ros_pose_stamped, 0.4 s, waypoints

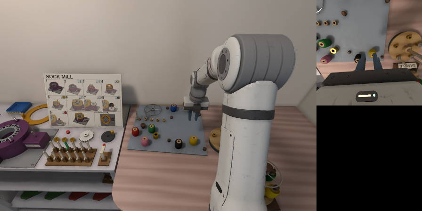R 568 -9 158, 0 -1 -100, 0 -100 1, 21. Base. Camera 8 152 721, 76 2 -65, 3 -100 0
pose: {position: {x: 0.5675, y: -0.0087, z: 0.1580}, orientation: {x: 1.000, y: 0.000, z: -0.002, w: 0.004}}
gripper: {position: 0.0210}
base: {forward: 0.0000, left: 0.0000, turn_left: 0.000}

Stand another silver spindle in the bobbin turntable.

pose: {position: {x: 0.6146, y: 0.0824, z: 0.1425}, orientation: {x: 1.000, y: 0.000, z: -0.001, w: 0.001}}
